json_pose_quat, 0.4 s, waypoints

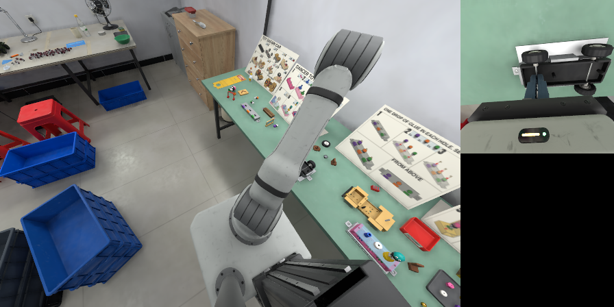R 292 -401 61, 0 9 -100, -100 -8 -1, 3. Base. Camera -12 119 757, 51 -24 -83, -42 -91 0
{"arm": {"position": [0.292, -0.401, 0.061], "rotation": [0.033, -0.734, 0.677, 0.031], "gripper": 0.003}, "base": [0.000, 0.000, 0.000]}

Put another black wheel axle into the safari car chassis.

{"arm": {"position": [0.291, -0.397, 0.053], "rotation": [0.037, -0.734, 0.677, 0.036], "gripper": 0.000}, "base": [0.000, 0.000, 0.001]}
